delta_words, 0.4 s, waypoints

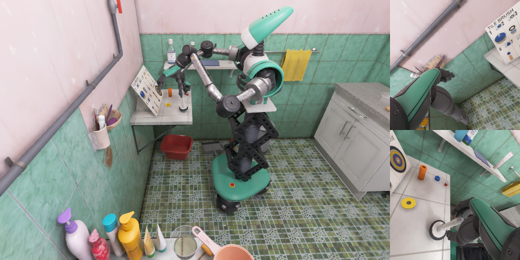R -89 691 1405, -3 100 1, 37 0 93, 40, tips 15 19 124, 24 74 125, 6 74 125, -10 40 63, -21 39 57. L -128 464 1034, 0 100 0, 100 0 2, 96, tips 15 12 123, 21 -106 124, 4 -106 125, -13 -107 122, -28 -104 102. Base. Camera 1660, 0 59 81, 100 -1 0

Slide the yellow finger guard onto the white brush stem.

R right 1 up 74 near 2 open 1t500500500i500500500m500501500r500500503l501500502 L right 0 B500500500
